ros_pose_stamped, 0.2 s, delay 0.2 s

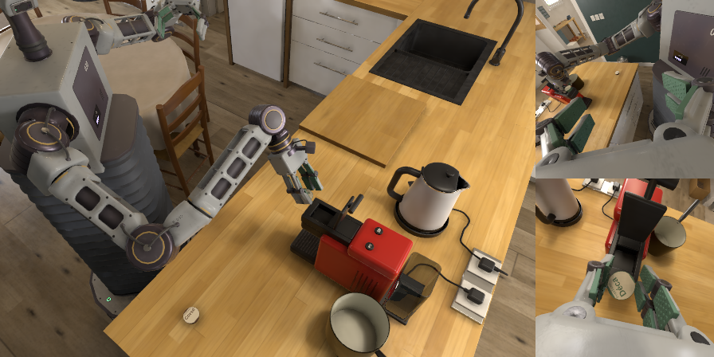R 680 -357 281, 42 -42 -81, -70 -71 1, 45. L 383 100 511, -23 -82 -53, -96 27 -1, 112. Camera 480 -914 1041, 10 63 -77, 99 -16 0
right_pose: {position: {x: 0.6800, y: -0.3568, z: 0.2809}, orientation: {x: 0.880, y: -0.359, z: 0.286, w: 0.122}}
right_gripper: {position: 0.0453}
left_pose: {position: {x: 0.3825, y: 0.1001, z: 0.5115}, orientation: {x: 0.526, y: -0.697, z: 0.298, w: 0.386}}
left_gripper: {position: 0.1120}

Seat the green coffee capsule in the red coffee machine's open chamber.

right_pose: {position: {x: 0.6968, y: -0.3723, z: 0.2828}, orientation: {x: 0.880, y: -0.361, z: 0.285, w: 0.121}}
right_gripper: {position: 0.0395}
left_pose: {position: {x: 0.3827, y: 0.1002, z: 0.5114}, orientation: {x: 0.526, y: -0.697, z: 0.298, w: 0.386}}
